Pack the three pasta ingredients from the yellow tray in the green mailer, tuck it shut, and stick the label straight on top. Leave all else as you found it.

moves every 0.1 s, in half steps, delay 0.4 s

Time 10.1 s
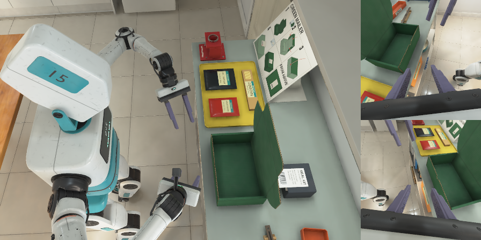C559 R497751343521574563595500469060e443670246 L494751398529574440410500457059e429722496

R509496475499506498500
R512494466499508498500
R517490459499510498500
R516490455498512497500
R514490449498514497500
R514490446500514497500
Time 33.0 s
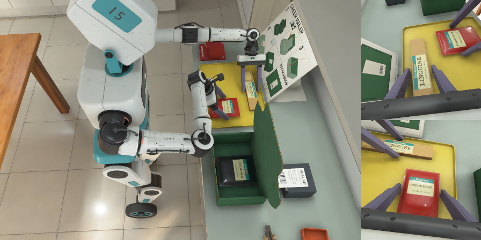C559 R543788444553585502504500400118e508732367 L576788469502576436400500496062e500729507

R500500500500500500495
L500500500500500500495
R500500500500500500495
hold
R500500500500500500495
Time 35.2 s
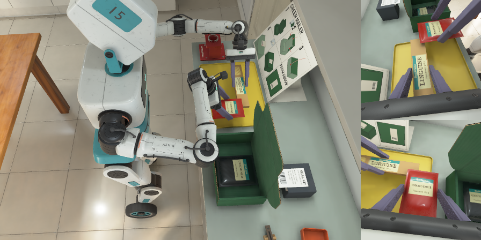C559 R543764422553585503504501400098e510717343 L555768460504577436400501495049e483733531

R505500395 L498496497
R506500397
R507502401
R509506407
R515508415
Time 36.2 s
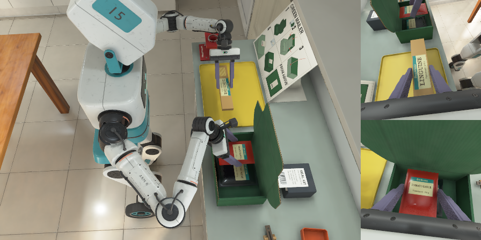C559 R547763367553585502504500400098e479715297 L540761453502576436400500496049e478733536

hold
hold
R500518500
R499540498
R499550498
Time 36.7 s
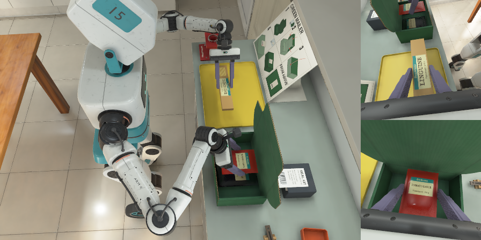C559 R548764363553585502504500400098e477715296 L540761453502576436400500496049e478733536

R497552500
R498550501
R498546501
R500536500
R500528500500500500530
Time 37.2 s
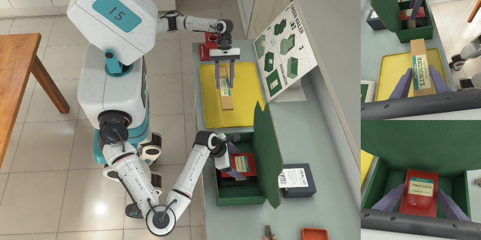C559 R548773362553585502504500400098e476718295 L540761453502576436400500496049e478733536

R500516500
R500504500
hold
hold
hold
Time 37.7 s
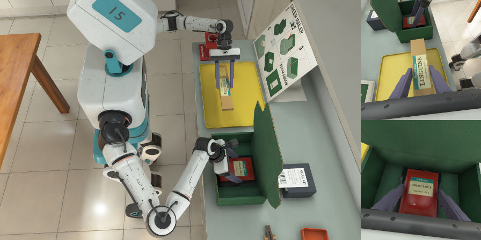C559 R548784362553585502504500400098e475722296 L540761453502576436400500496049e478733536

R498492501
R500458500
R500422497500498500495
R499410483500494497500e483458481
R499416466502488493500
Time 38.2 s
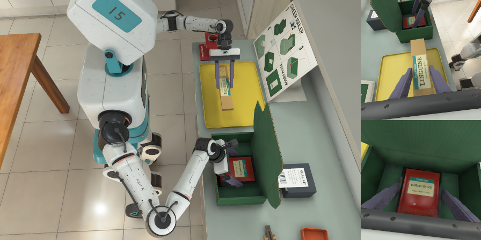C559 R548783362553585502504500400128e475722296 L540761453502576436400500496049e478733536

R499434446504478492500
R498454428505468491495 L500498493
R499462420507466487500 L501498459
R498462418506466485495 L503498419
R497464417506466485500 L506500402
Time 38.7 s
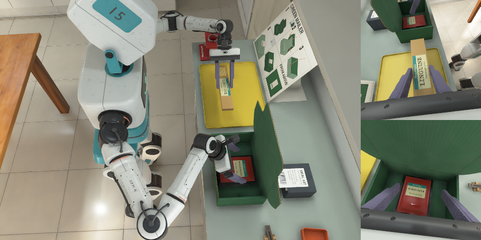C559 R548762355556583509514501401123e465713289 L540761453502576435400500496049e478733536

R499464417506466485495 L504500404
R499462417505466486500 L502498405
R501462419505464486495 L504498404
R509460423504464489500 L506498402
R520460427501466492495 L504500404
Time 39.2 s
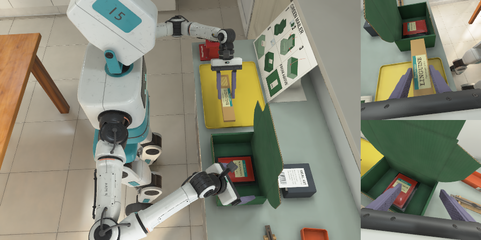C559 R547753335559575530542503409108e441706283 L541762436502577436400500496049e485735528

R538460435498468497500 L504500404
R553462444496472501495 L505498405
R561468458492478503500e620508524 L505498411
R563472467489482506495e625490540 L502498418e518498431
R545480480492488506500 L502498418
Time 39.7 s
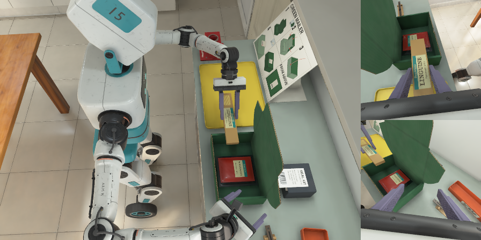C559 R552740311551567553572500430098e443706283 L542762406502577436400500496049e498735506

R521492494495496504495 L505500411
L507500411
R500500497497502500495 L508504415
L514508423
R500500500500500500495 L519510430
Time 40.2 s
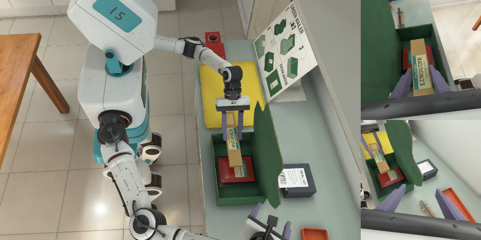C559 R564733303540572557581501442083e469705291 L543762381502577436400499496049e503732485

L515508451
R500500500500500500495 L507502480
hold
R500500503500500500495
hold
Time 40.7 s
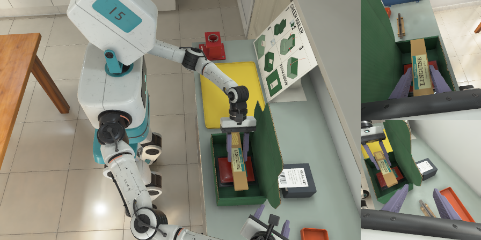C559 R564734303541572556581500442073e469705291 L546764362502577436400499497049e504728468

R499500498500500500495
hold
R500498500500500500495
hold
R500500500500500500495
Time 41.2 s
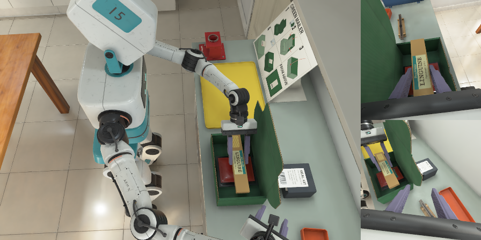C559 R564734303541572556581500441058e469705291 L546764361503576436400500496049e503728465

hold
R501500502500500500495
hold
R500500500500500500497
L499512498
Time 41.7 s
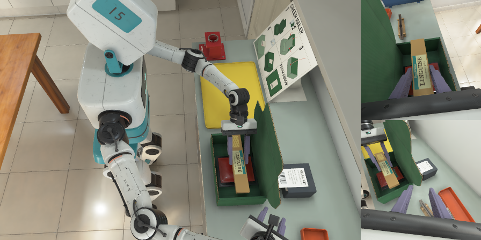C559 R564733303541572556581500441048e469705291 L546764361502576436400500496049e503728465

L500534497
L500548497
L502550499
L500546500
L500538500500500500522
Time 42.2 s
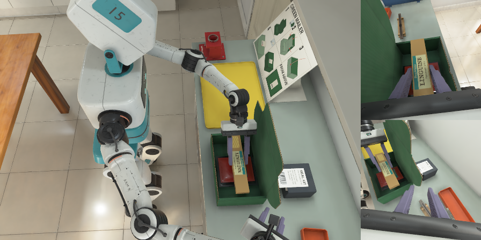C559 R564733303541572556581500442040e469705291 L546766361502577436400500496049e503728465

L499524498
hold
hold
hold
hold
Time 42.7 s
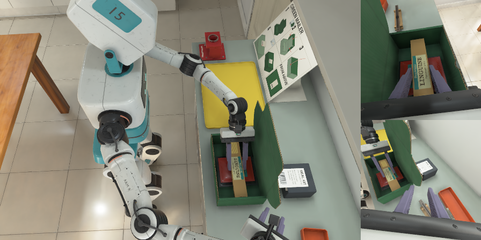C559 R564734303541572556581500442040e469705291 L546779360502576436400500496049e501734465

hold
L500472503
L501428504498498501496
L497410520493490513500
L493420543486478531495e506502551
L490434563477468543500
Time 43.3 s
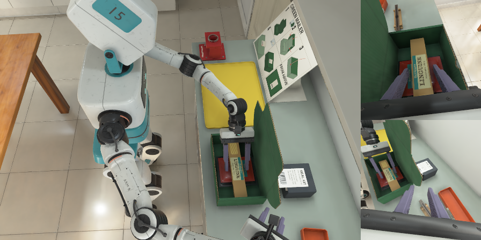C559 R564734303541572556581500442040e469705291 L546779360502577436400500496071e501734465

L489444571475462550500
L490448576473460554495
L492450575472460552500
L493452573472462552495
L495452572471462555500
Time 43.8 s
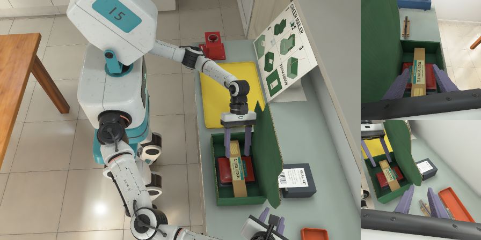C559 R564734303541572556581500442040e469705291 L545759369499569428404479481066e503733476

L500452563475466557495
L508454547478472560500
L514456532482476565495
L520458523483480566500
L523456517483482566500
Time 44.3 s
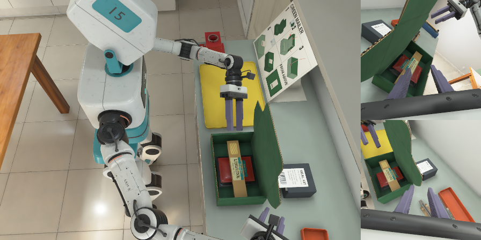C559 R564733303541572556581500442040e469705291 L543745390501548412439430462056e496744499

L525458516483482566496
L526458518482482565500e502500493
L525458519482482565500
L525458519483482566500
L527456519483482566497
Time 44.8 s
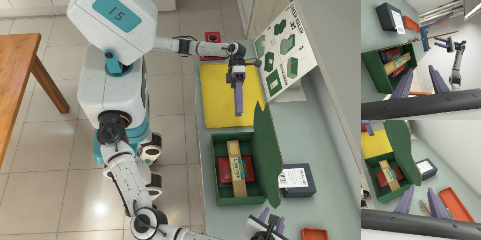C559 R564733303541572556581500442040e469705291 L548731399497529404508405471042e495744503

L530462512484484565500
L531474504486488567500
L534484494487492568500
L536492488488494570500
L536494485490496569500
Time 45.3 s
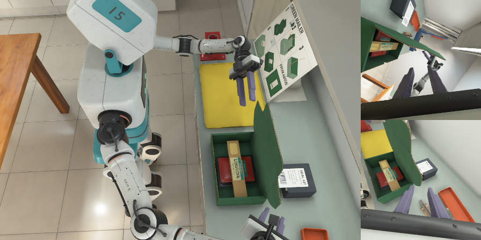C559 R564733303541572556581500442040e469705291 L555720404501513401562422490039e495743504

L536498485490496569500
L527498489491498550500
L514500495496498521500
hold
hold
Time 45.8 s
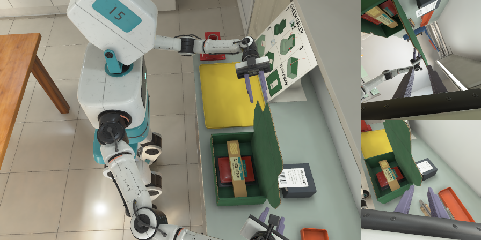C559 R564733303541572556581500441040e469705291 L565715402503502400599484502039e499738498

L499500498500500500491
L499500478
L500500457500500500482
L501500449e506500465
L501500452502500499478
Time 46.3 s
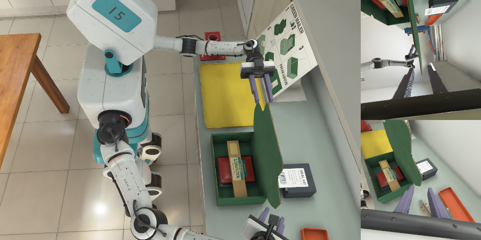C559 R564733303541572556581500442040e469705291 L568715401504500400600500504039e500738497

L499500473
L500500493
hold
L497500500499498496500
L483504498500500474500
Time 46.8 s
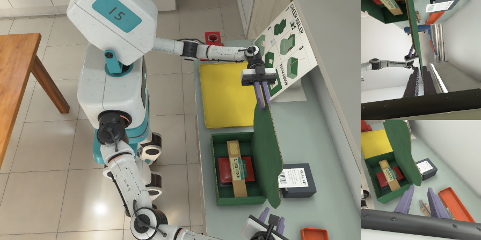C559 R564734303541572556581500442040e469705291 L568715390503500400600500503002e501737490

L468506497502500453500
L460508498503500445500
L460512498503500442500
L462514496502500440500
L462516496504500439500
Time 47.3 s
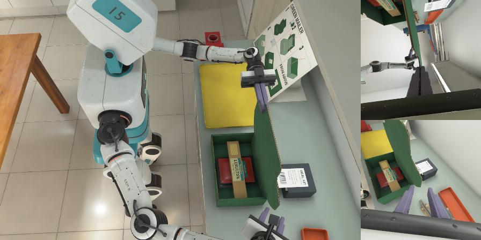C559 R564733303541572556581500442040e469705291 L566715390504500400600491504002e500738490

L465520497504500439500
L468522497504500439500e477534500
L469524496504500439500
L472524496502500440500
L479524499503500442500
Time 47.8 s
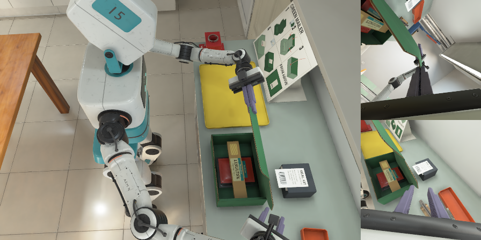C559 R564733303541572556581500442040e469705291 L554718389504500400578437503002e494749496

L489524499503500442500
L494522499504500439500
L496524498504500439500
L502522499503500442500
L504522499503500442500
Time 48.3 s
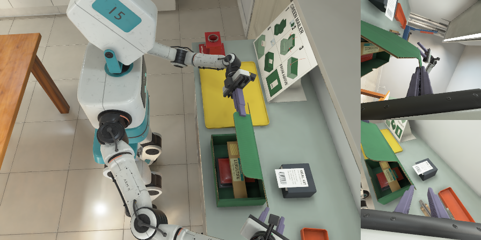C559 R564733303541572556581500442040e469705291 L547723389504500400538408502002e489755496

L504522499503500442500
L504522499503500442500
L509522498503500442500
L512520499505500444500
L513518500505500444500
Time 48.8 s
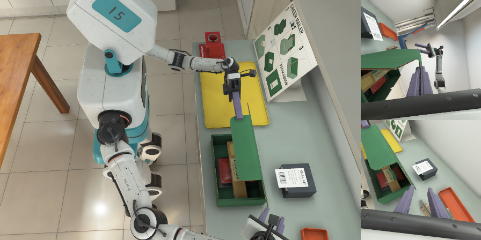C559 R564733303541572556581500442040e469705291 L546729389504499400477403500002e485760494

L513518500503500442500e499504483
L514516499503500442500e499504483
L517514499503498442500e503500485
L520512500503498442500e505496486
L517512499504498446518e506496488
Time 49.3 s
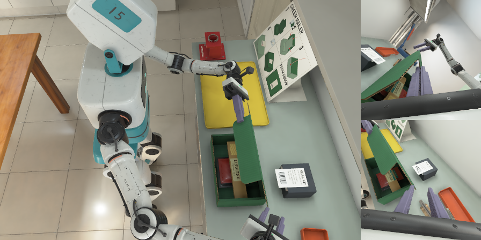C559 R564733303541572556581500442040e469705291 L548733389504499400433425498002e485761491

L512508499503498468500
L504506499501500489500
hold
hold
hold
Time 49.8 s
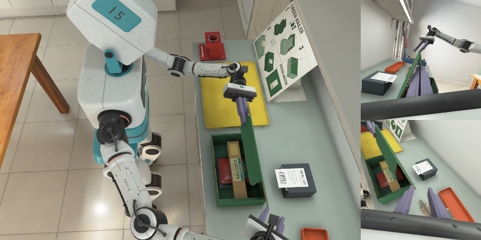C559 R564733303541572556581500442040e469705291 L553736389504499400404471497002e486760487

L498498501500498503540
L482488499500498520540
L462476504500500533529
L466480534
L478494570499500498509
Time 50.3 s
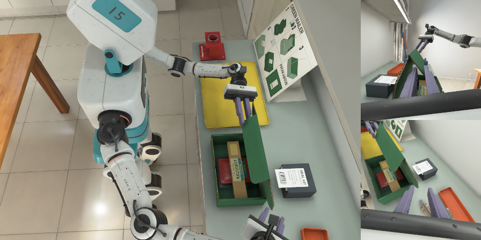C559 R564733303541572556581500442040e469705291 L553737389504500400403475497030e486761487

L490502589502500486500
R501502502500498500500 L498504590509502478500
R506508508500486497500 L515504575522500473494
R511514514500470493500 L531504560536496472486
R516516518500464493500 L539504551546494475500e536442538
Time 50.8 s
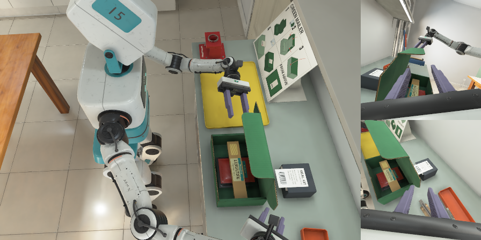C559 R564733303541572556581500442040e469705291 L546733397505500400407463495063e482763495

R513516517498466494500 L543506545547494476493
R507510512498480497500 L542506535548492481500
L544506524549488485492
L541510501548484496500
R499500498500500500500 L537514482545480506500
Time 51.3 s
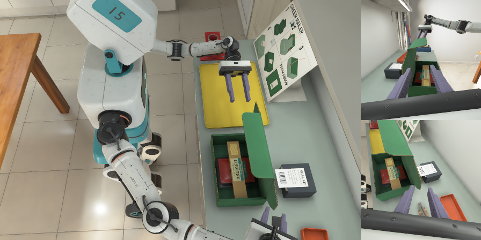C559 R566736305532570563591497458040e480704297 L552735416510524403402488487055e485754509

L523510485528486506500
L506502495
R501498502
hold
hold
